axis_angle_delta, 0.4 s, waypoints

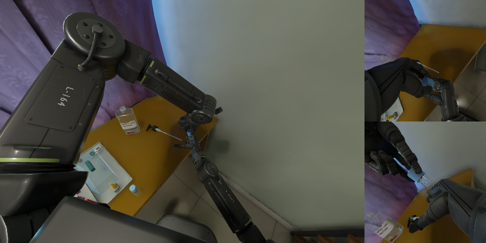R 478 114 867, 26 96 -7, 97 -25 5, 29, tips 13 -12 103, 17 31 56, 5 30 55, -9 27 50, -20 33 46. L 474 72 935, -13 -12 -99, -63 -75 17, 16, tips 11 -24 104, 20 -52 105, 5 -54 105, -9 -36 47, -18 -35 43. Base. Head 14 49. Camera 129 20 1397, 64 16 -75, 25 -97 0

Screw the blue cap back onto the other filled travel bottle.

right position: 0.0 0.0 0.1; rotation: -0.95 -0.12 0.27 0.4; gripper: 3.4; thumb: 0.0 0.0 0.0; index: 0.0 0.4 -0.5; middle: 0.0 0.6 -0.4; ring: -0.1 0.4 -0.7; little: 0.4 0.0 0.0
left position: 0.0 0.0 0.2; rotation: 0.43 0.90 0.05 0.1; gripper: 0.1; thumb: 0.3 -1.8 -0.6; index: -0.2 1.0 -0.4; middle: 0.0 0.7 -0.3; ring: 0.0 0.0 0.0; little: 0.0 0.0 0.0
base: 0.0 0.0 0.0
head: -0.2 0.0
